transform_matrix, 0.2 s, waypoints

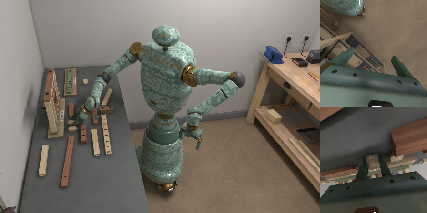R 621 -274 858, 46 -44 -77, 69 72 0, 31. L 310 423 928, 0 0 -100, 1 100 0, 110. Base. Camera 1326 963 2021, -64 -49 -60, -65 76 7
right matrix: -0.554 0.692 0.463 0.621 0.532 0.722 -0.442 -0.274 -0.640 0.001 -0.768 0.858; gripper: 0.031
left matrix: -1.000 0.005 0.003 0.310 0.005 1.000 0.003 0.423 -0.003 0.003 -1.000 0.928; gripper: 0.110
base: 0.000 0.000 0.000

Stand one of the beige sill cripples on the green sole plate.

right matrix: -0.554 0.692 0.464 0.621 0.532 0.722 -0.442 -0.275 -0.641 0.002 -0.768 0.864; gripper: 0.000
left matrix: -1.000 0.005 0.003 0.310 0.005 1.000 0.004 0.423 -0.003 0.004 -1.000 0.928
